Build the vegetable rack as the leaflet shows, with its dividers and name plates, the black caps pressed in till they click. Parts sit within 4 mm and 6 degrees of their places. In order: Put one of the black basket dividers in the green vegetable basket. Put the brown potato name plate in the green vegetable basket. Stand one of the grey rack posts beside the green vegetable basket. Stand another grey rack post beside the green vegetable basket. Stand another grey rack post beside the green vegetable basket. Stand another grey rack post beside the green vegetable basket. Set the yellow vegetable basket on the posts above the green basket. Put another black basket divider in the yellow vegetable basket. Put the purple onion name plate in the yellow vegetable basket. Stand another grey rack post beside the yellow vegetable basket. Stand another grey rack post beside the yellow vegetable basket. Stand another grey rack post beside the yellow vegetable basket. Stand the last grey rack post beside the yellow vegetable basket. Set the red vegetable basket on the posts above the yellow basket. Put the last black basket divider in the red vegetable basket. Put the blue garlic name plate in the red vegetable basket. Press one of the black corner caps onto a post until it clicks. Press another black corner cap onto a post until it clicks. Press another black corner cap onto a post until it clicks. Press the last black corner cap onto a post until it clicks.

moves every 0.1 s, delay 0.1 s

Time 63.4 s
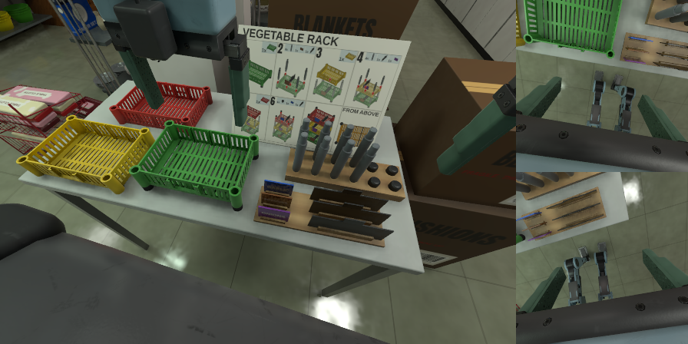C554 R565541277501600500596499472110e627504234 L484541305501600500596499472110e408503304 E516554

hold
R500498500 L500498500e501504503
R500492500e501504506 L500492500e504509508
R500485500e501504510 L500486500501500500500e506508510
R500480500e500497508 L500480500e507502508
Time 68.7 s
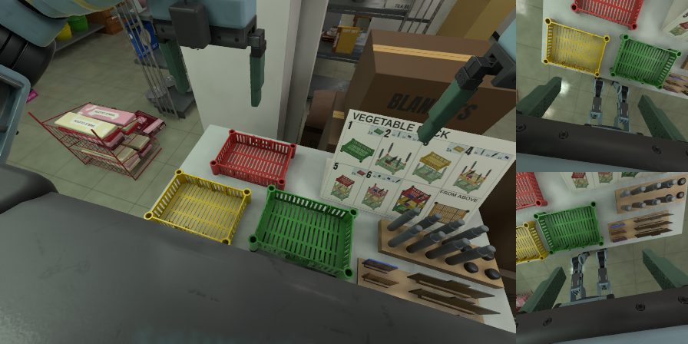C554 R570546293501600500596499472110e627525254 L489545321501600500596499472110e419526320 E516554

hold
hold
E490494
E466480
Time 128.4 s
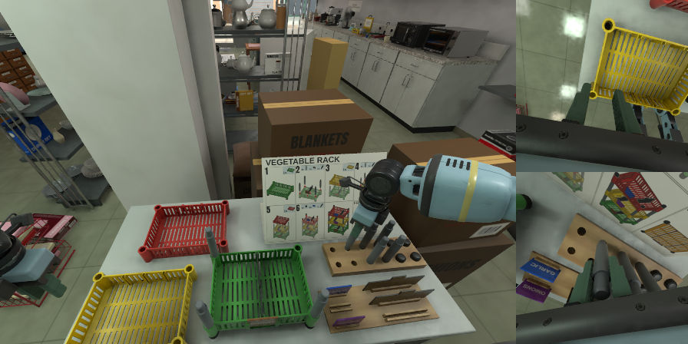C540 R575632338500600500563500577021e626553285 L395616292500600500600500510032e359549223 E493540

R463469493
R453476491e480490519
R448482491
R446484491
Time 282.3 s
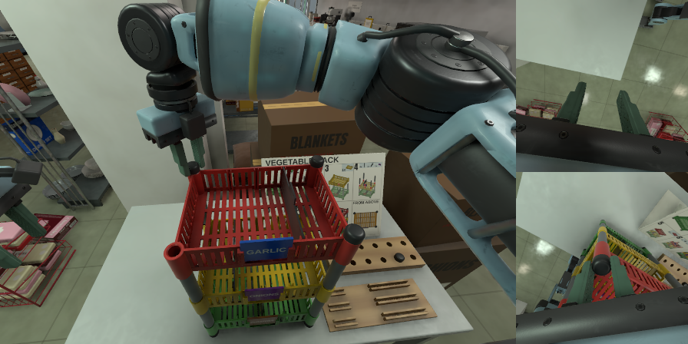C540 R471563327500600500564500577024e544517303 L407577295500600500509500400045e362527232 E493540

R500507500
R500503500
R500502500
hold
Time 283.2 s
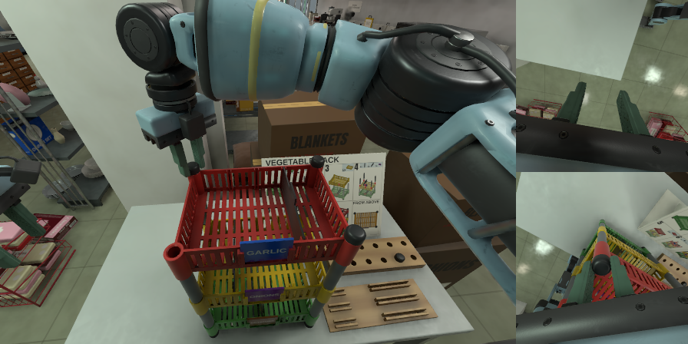C540 R471563326500600500564500577027e544516303 L407577295500600500509500400045e363527231 E493540

hold
R500498500
R500489500
R502480500
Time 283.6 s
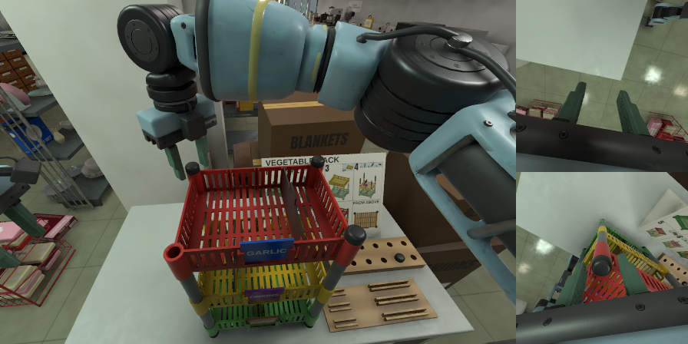C540 R471563326500600499564500577044e544516303 L407577295500600500509500400045e363527231 E493540

R513475500
R527477500
R541484501e540489504
R551493502e551492504
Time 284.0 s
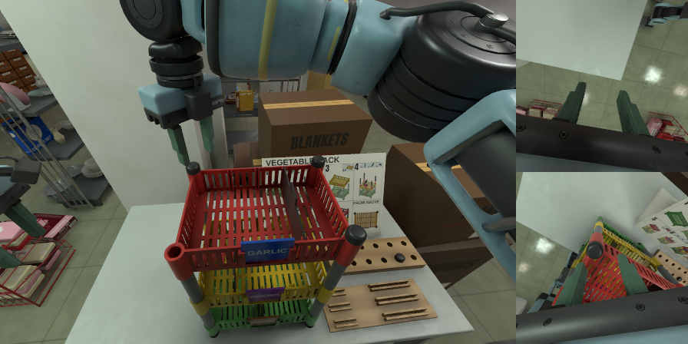C540 R479553326500600500564500577044e554511303 L407577295500600500509500400045e363527231 E493540

R555499502500500500500
R555500501
R554502501
R554502501e551504494
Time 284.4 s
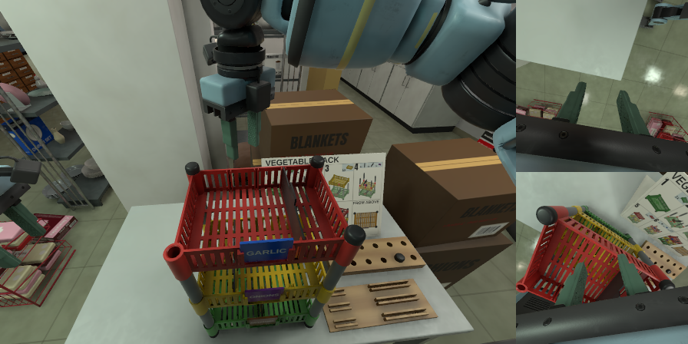C540 R499552327500600500564500577044e571511304 L407577295500600500509500400045e362527231 E493540

R555502501e550503490
R555501501500499500500e548505488
R553502501e545508487 L500500500
R550503502e540509486
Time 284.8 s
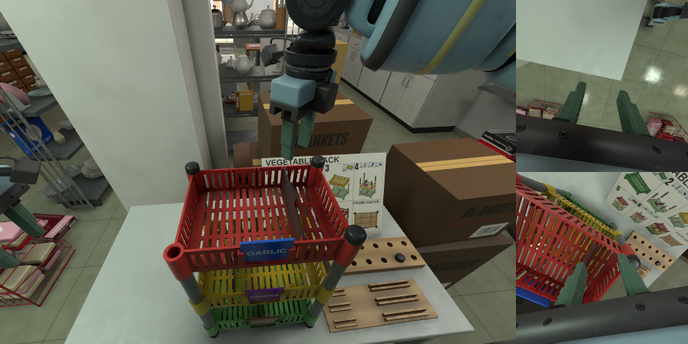C540 R523553327500600500563500577044e593513300 L407577294500600500509500400045e363527231 E493540

R540504501
R531507501
R528517501
R530528501
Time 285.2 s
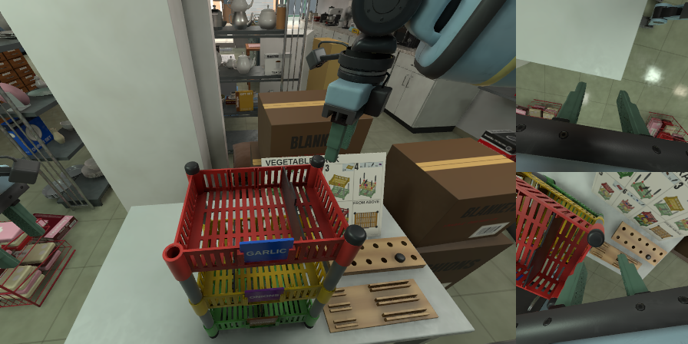C540 R541554328500600500563500578044e608517294 L407576294500600500509500400045e362527231 E493540

R533537501
R535541502e527521485
R534543502e526520483
R534543501
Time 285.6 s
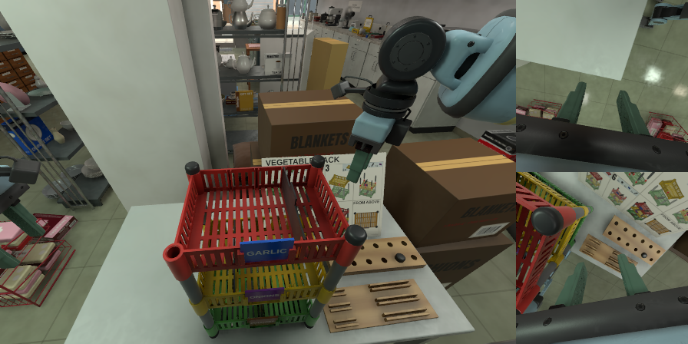C540 R554569328500600500563500578044e620526289 L407577294500600500509500400045e362527231 E493540

R534544500
R534543501
R534543501
R534542501
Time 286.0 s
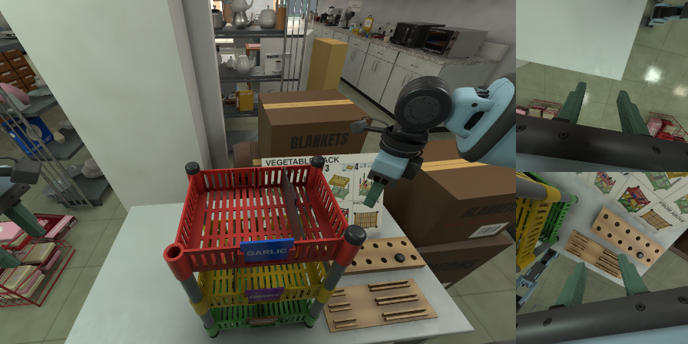C540 R571590329500600499563501578044e632538279 L407577295500600500509500400045e362527231 E493540

R534542501e514513482
R534543502
R534543502
R534543500
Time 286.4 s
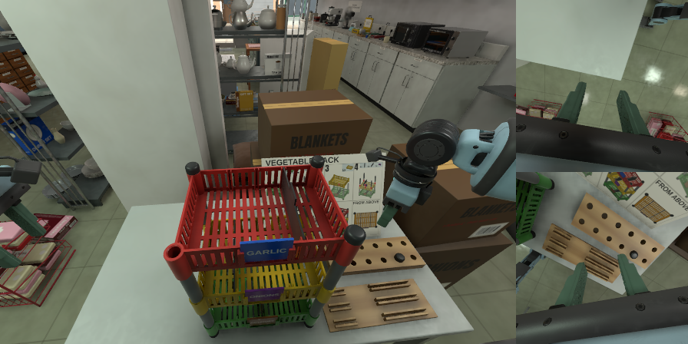C540 R584607329499600499563501578044e636542274 L407577295500600500509500400045e363527231 E493540

R534542501
R534542501
R534542501
R534543501
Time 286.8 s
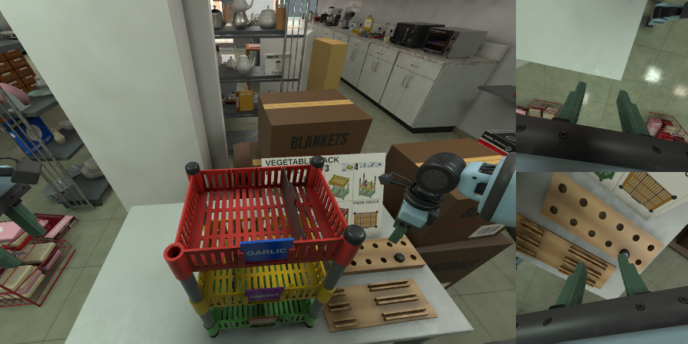C540 R598625330499600499563501578044e639548268 L407577295500600500509500400045e363527232 E493540

R532544501e500508499
R527542501501500499500e497507505
R519534501e497508504
R510525500e497508504
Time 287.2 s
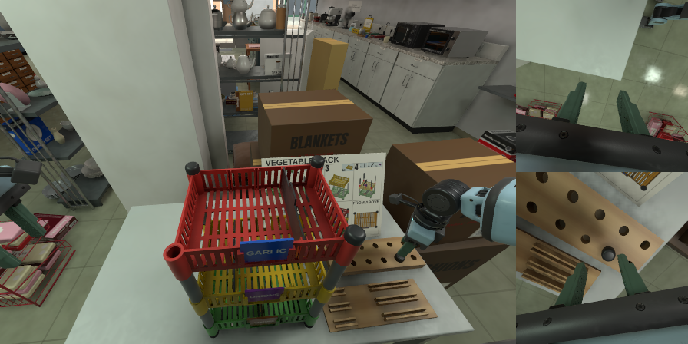C540 R612644330500600499563501578044e639552268 L407577295500600500509500400045e362527231 E493540

R504513500
hold
hold
hold
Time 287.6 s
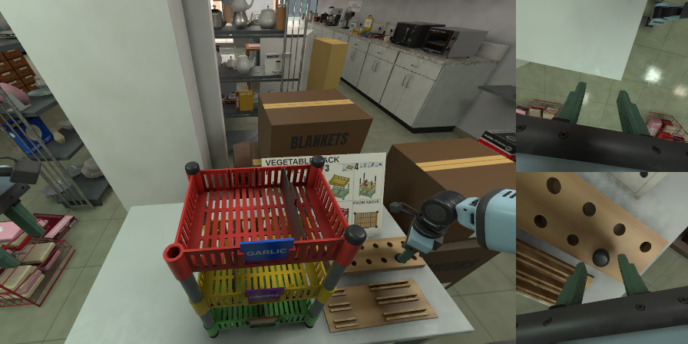C540 R615650330500600500562500578044e638554269 L407577295500600500509500400045e363527231 E493540

R500506500
R500513499500501500500
R499516499
R500513500
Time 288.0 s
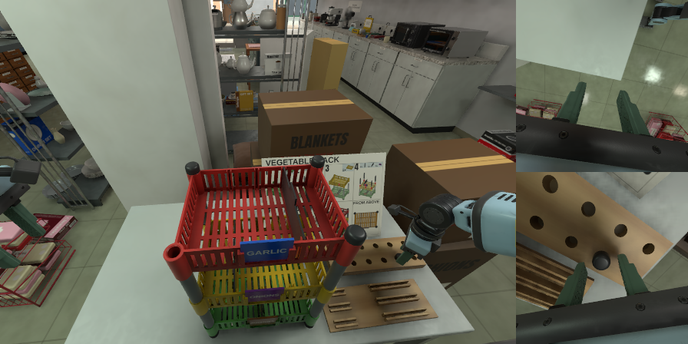C540 R615654330500600500563500577044e638555270 L407577295500600500509500400045e363527231 E493540

R500508500
hold
hold
hold
R500500499500500500460
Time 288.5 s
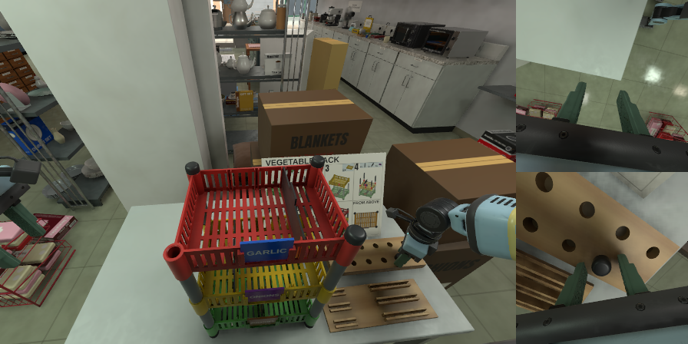C540 R614657330500600500563500578044e637557271 L407577295500600500509500400045e363527231 E493540

R500500500500500500460
R500500500500500500460
R500500500500500500471
hold
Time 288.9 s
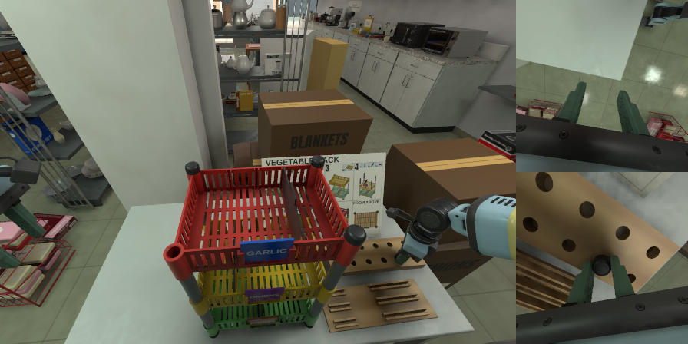C540 R614657329500600500563500578025e637557271 L407577295500600500509500400045e363527231 E493540

hold
R500494500
R500483500
R495469499
R487458496
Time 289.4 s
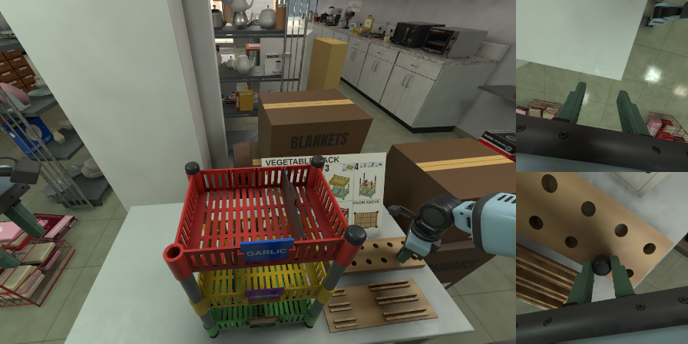C540 R614650329500600500563500577025e639554268 L407577294500600500509500400045e362527231 E493540

R480453493
R473453491
R469456490e503487495
R467458489
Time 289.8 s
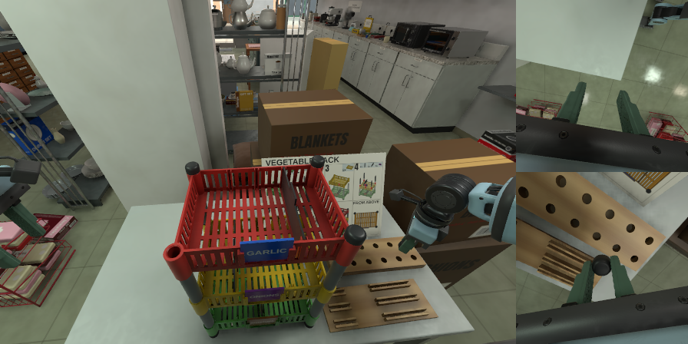C540 R605632326500600500563500577025e641550264 L407577295500600500509500400045e363527231 E493540

R466457489
R466459489
R465458489
R465457489
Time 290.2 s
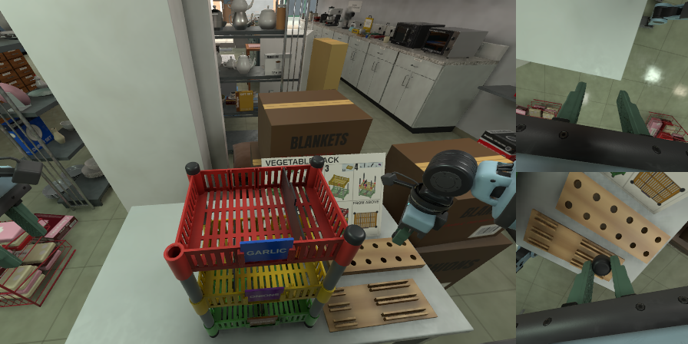C540 R590614322500600500563499577025e641546265 L407577295500600500509500400045e363527232 E493540

R466457489
R466457489e490483516
R466458489
R466458489
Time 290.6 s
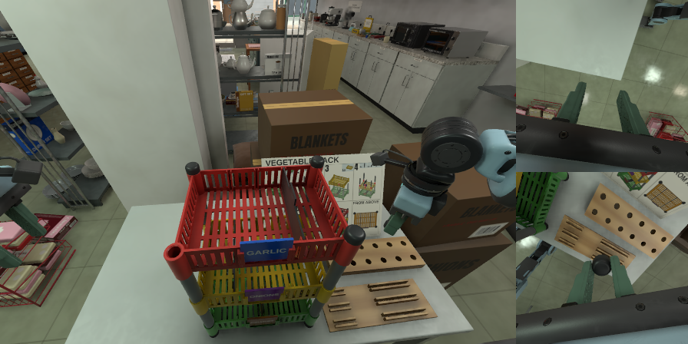C540 R574593317500600500564499577025e637539272 L407577295500600500509500400045e363527232 E493540

R465458489
R465457490
R465457489499499501500e481475519
R466458489
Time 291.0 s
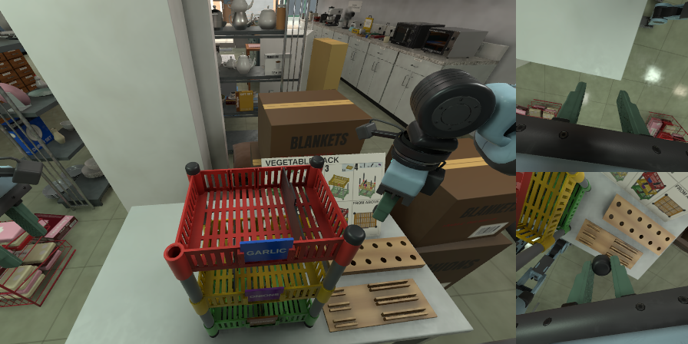C540 R559575312500600500563500577025e629530281 L407577295500600500509500400045e363527232 E493540

R466458489
R466458489
R466463489
R465471489
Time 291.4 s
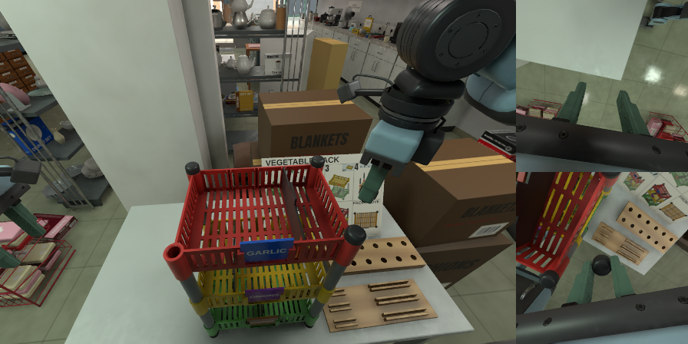C540 R546559307500600500563500578025e621521286 L407577295500600500509500400045e363527231 E493540

R461479488e468476513
R455485486
R456490485
R463494488
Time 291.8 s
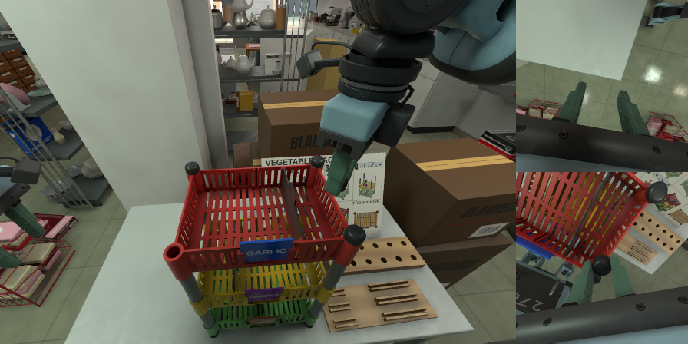C540 R527550301500600500563500577025e602509294 L407577295500600500509500400045e363527231 E493540

R465496489
R461498488e464488508
R454500485e457485506
R449500484
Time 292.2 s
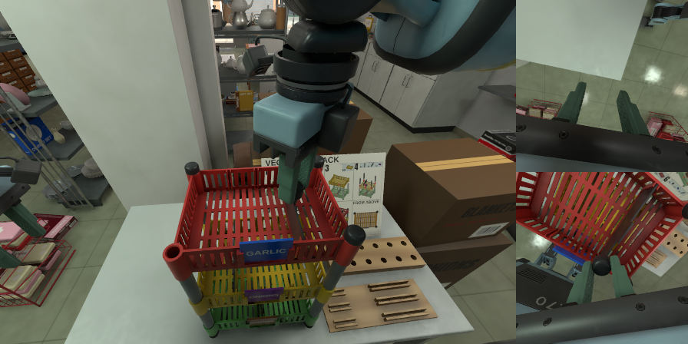C540 R510549296500600500563500577025e586504298 L407577295500600500509500400045e362527231 E493540

R447501483
R447503483
R448506483e449493497
R450510484
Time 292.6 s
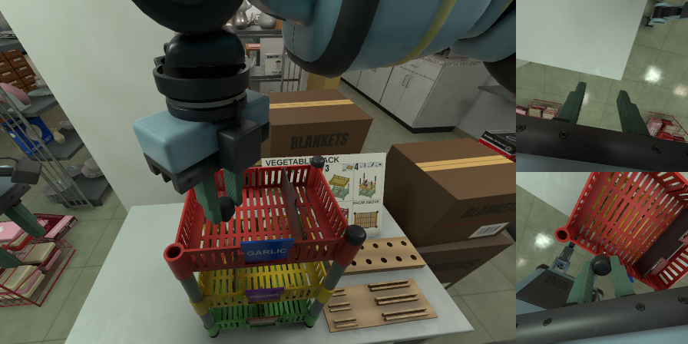C540 R487550288500600500563500577025e563500298 L407577295500600500509500400045e363527231 E493540

R460515487
R475519492
R489516497
R497507500
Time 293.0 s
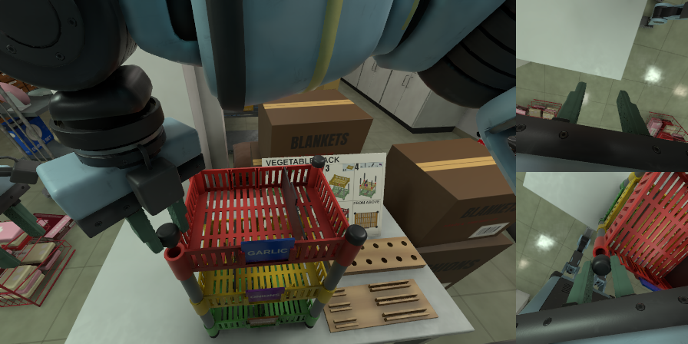C540 R475556284500600500563500577025e552502297 L407577294500600500509500400045e363527231 E493540

hold
hold
hold
R500502500
R501504500500501499500
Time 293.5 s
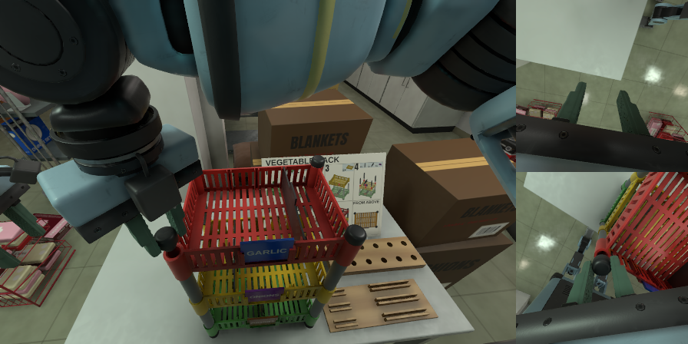C540 R475557284500600500563500577025e551502298 L407577294500600500509500400045e363527231 E493540

R501505500
R500505500
R500505500
R500505500
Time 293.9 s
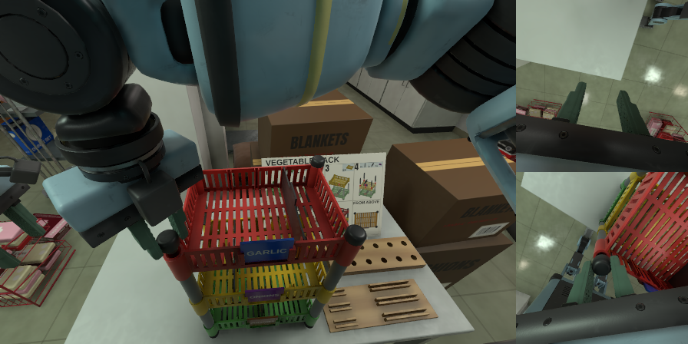C540 R475559284501600500564500577025e551503298 L407577294500600500509500400045e363527231 E493540

R500505500
R500505500
R500504500
R500504501
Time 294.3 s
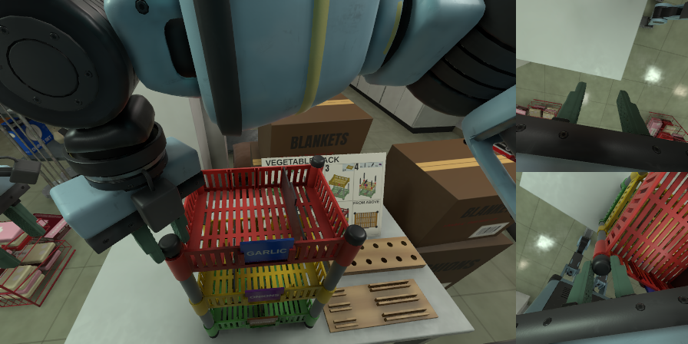C540 R475561284501600500564500577025e550504299 L407577294500600500509500400045e363527231 E493540

R500505500
R500505500
R500504500501500499500
R500504500
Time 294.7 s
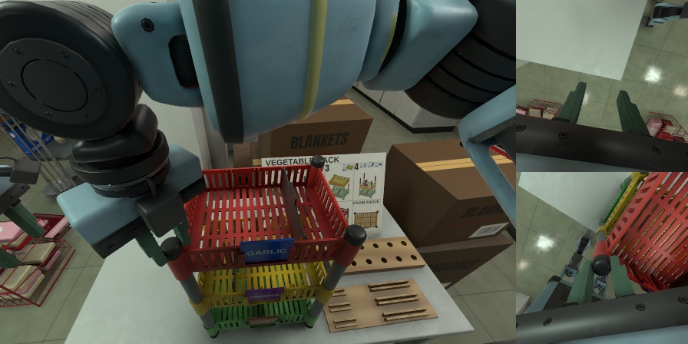C540 R475563284501600500564500577025e550505299 L407577294500600500509500400045e363527231 E493540

R500506500
R500508501
R500510501
R500511501
R501512501
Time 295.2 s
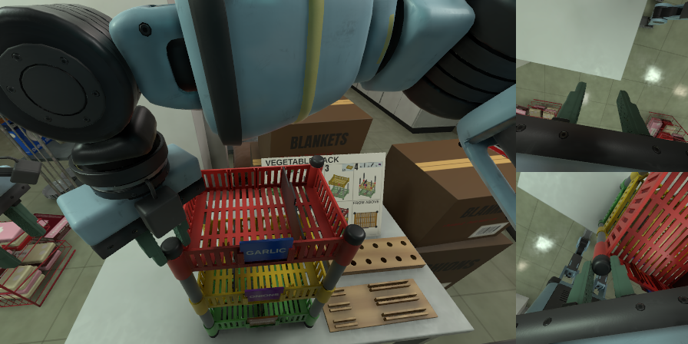C540 R475563284501600501564499577025e550505299 L407577295500600500509500400045e362527232 E493540

hold
hold
R500507501
R500503501
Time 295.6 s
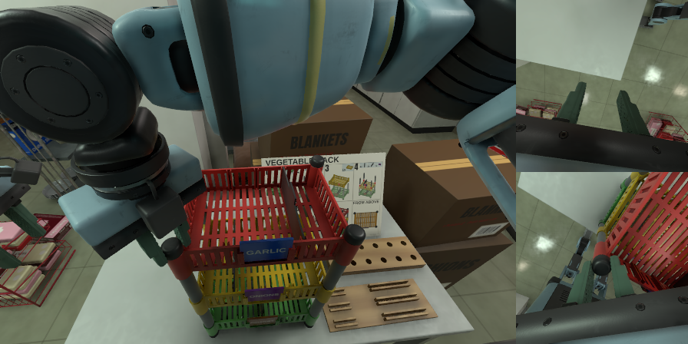C540 R475563284501600501564499577025e550505299 L407577295500600500509500400045e362527232 E493540

R500502501
hold
R501502500
hold
hold
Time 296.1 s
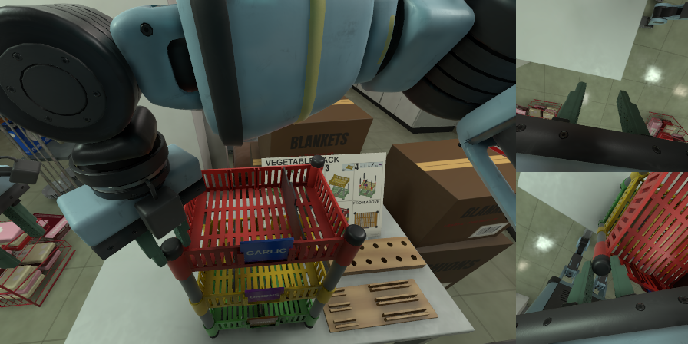C540 R475563284501600501564499577025e550505299 L407577294500600500509500400045e363527231 E493540

R500500500500500500500
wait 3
R500500500500500500520
hold
hold
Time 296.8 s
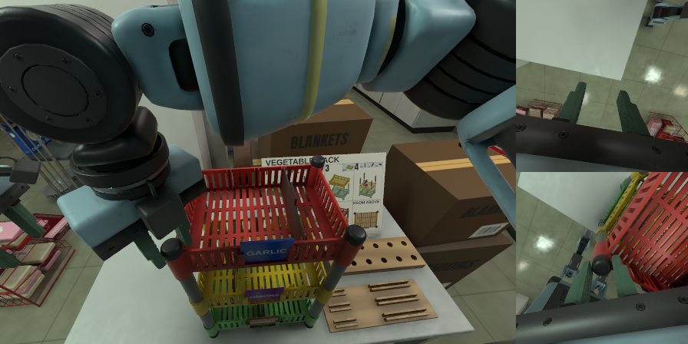C540 R475563284501600501564499577036e550505299 L407577294500600500509500400045e363527231 E493540

hold
hold
R500492500
R501482501
R511477502
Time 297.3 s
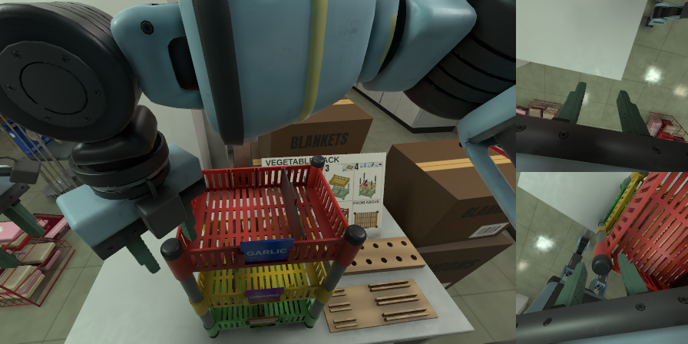C540 R475562284501600501564499577045e550505299 L407577294500600500509500400045e363527231 E493540

R523476504
R537482506
R548491508e547498502
R553498509e551502501
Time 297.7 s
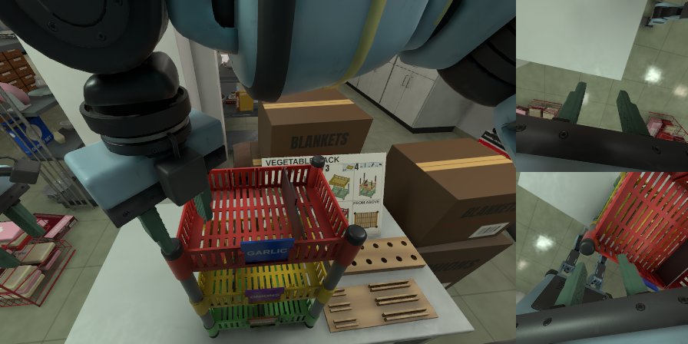C540 R484553286500600501564499577045e560502299 L407577295500600500509500400045e363527231 E493540

R554500509e553504498
R554501509
R553502509
R553502509
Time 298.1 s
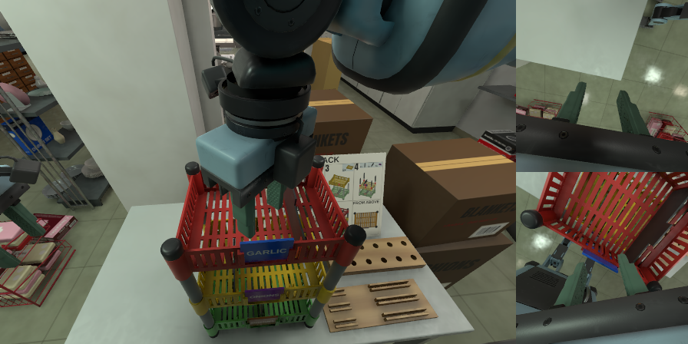C540 R510552290500600501564499577045e589505298 L407577295500600500509500400045e363527231 E493540

R554501509
R554501508e551514481
R553502507e550515477
R553504506
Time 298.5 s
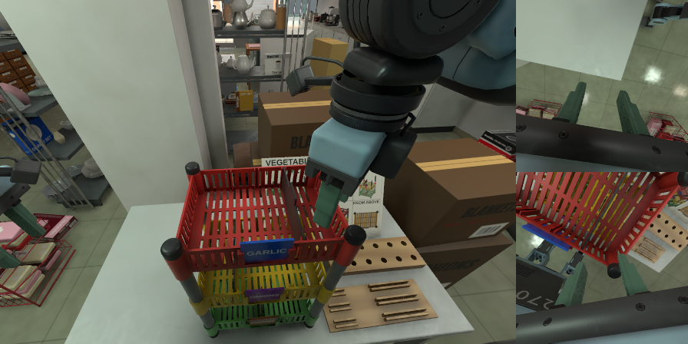C540 R533553294500600500564500577045e611512290 L407577295500600500509500400045e362527231 E493540

R554507506
R553510505
R552514504
R550518504
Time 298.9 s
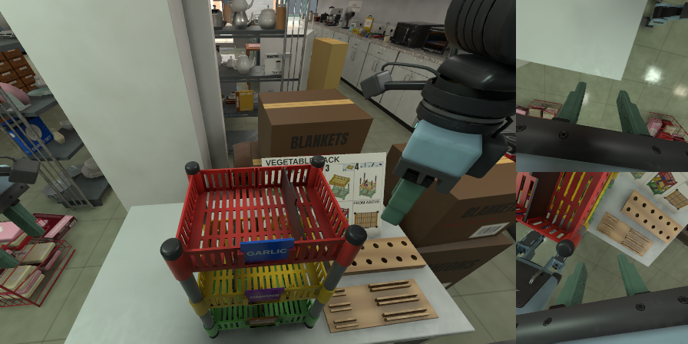C540 R553555296500600500564500577045e626520281 L407576294500600500509500400045e363527231 E493540

R550520503e532525461
R550521502
R550520501
R548523500
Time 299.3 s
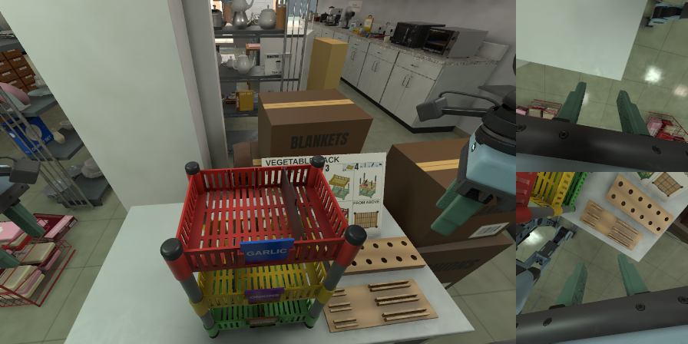C540 R577565297500600500564500577045e643535260 L407577294500600500509500400045e363527231 E493540

R545524500
R534524499
R520521499
R508513500
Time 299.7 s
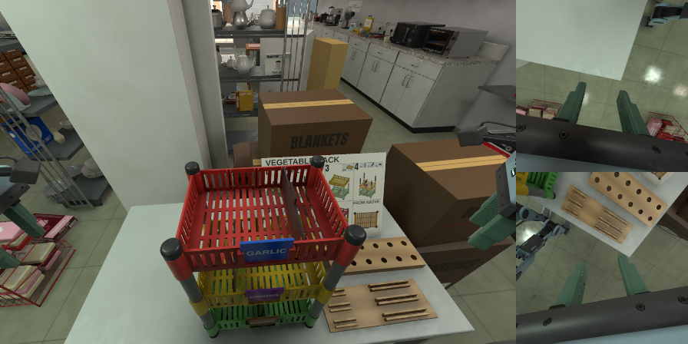C540 R593574297500600500564500577045e647542247 L407577294500600500509500400045e362527231 E493540

hold
hold
hold
R500500500
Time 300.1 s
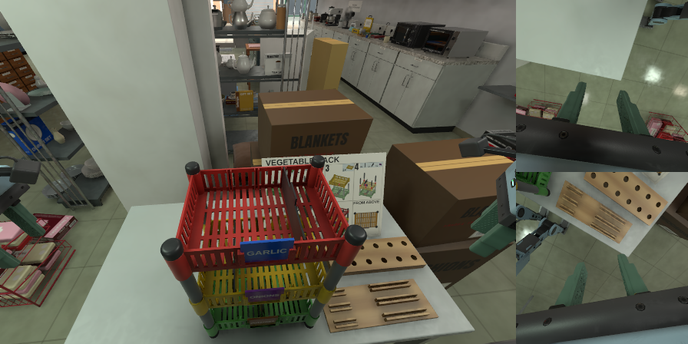C540 R595577297501600500564500577045e648543245 L407577294500600500509500400045e363527231 E493540

hold
hold
hold
hold
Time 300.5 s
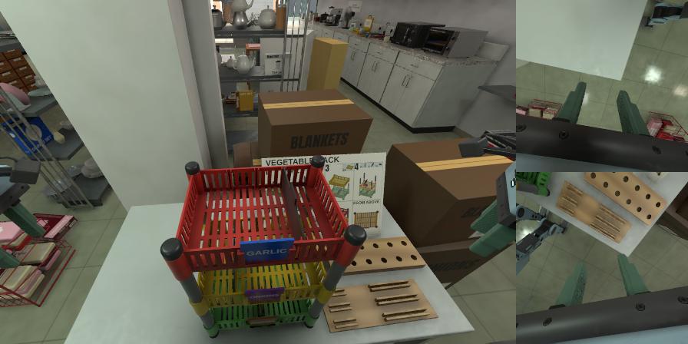C540 R595577297501600500564499577045e648543245 L407577294500600500509500400045e363527231 E493540

hold
hold
hold
hold
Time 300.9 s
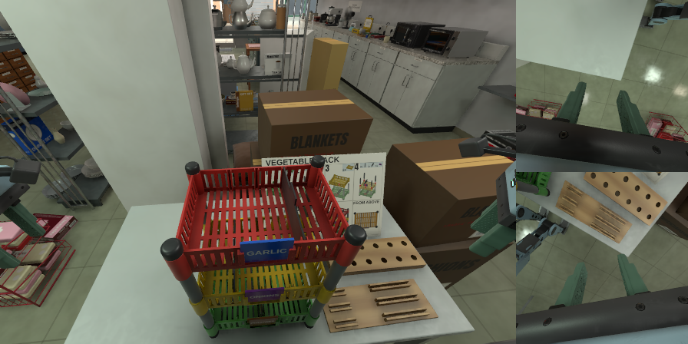C540 R595577297501600500564499577045e648543245 L407577294500600500509500400045e363527231 E493540

done
